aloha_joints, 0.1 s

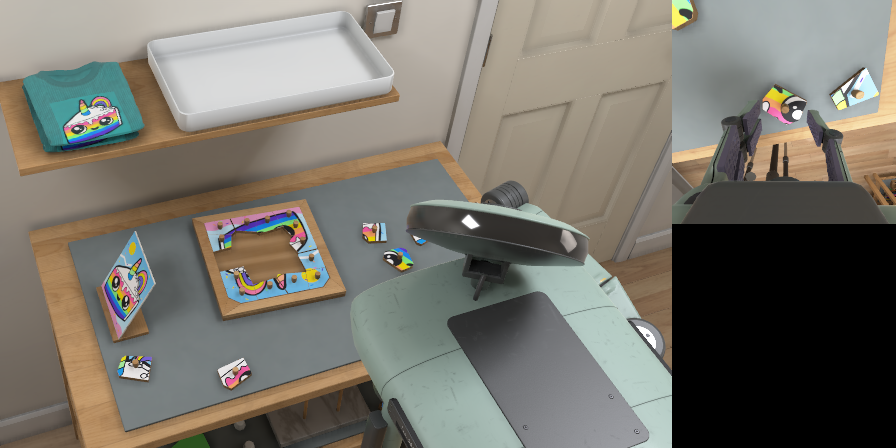R joints 117 97 -74 130 -74 97 -151, 449 -269 66, 0 1 -100, -24 -97 -1, 60. Torso joints 582. Base. Camera -505 615 1463, 62 -34 -71, -40 -91 9
[2.035, 1.701, -1.294, 2.269, -1.285, 1.693, -2.627, 0.50, 0.582, 0.000, 0.000, 0.000]

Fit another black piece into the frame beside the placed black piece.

[2.035, 1.696, -1.309, 2.273, -1.301, 1.688, -2.628, 0.50, 0.583, 0.000, 0.000, 0.000]
